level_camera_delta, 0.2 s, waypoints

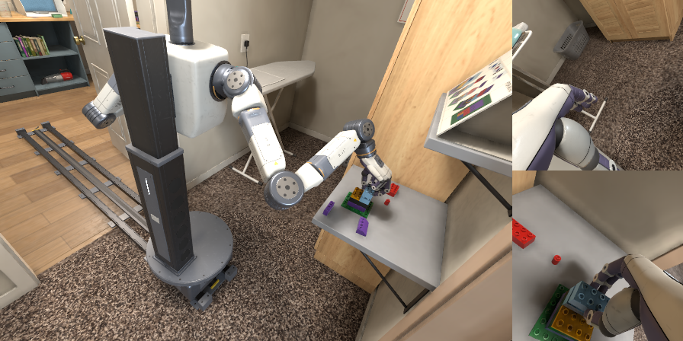R 452 519 628, 2 100 1, 81 -1 -58, 25, tips 15 28 124, 24 68 125, 7 68 125, -10 42 56, -22 42 51. L -331 620 1232, 0 100 0, -95 0 -31, 96, tips 15 12 123, 21 -106 124, 4 -106 125, -13 -107 122, -28 -104 102. Camera 610, 6 60 79, 100 -10 0

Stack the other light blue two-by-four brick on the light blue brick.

R500504500500500500485t505538483i497480494m499481492r500500500l501500500 L500500500
